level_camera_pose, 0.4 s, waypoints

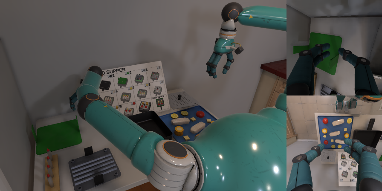R 322 353 777, 0 100 0, -88 0 -47, 50, tips 0 -34 146, 12 33 147, -12 33 147. L -343 600 875, -51 86 7, 78 42 47, 21, tips 0 19 145, 12 -18 147, -12 -18 147. Base. Camera 712, 0 52 86, 100 0 0
R581588444500600500412500453050t500500500i500500500m500500500 L414650469449586507578542547021t500500500i500500500m500500500 B500500500

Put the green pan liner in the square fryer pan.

L414656468449586507578542547021
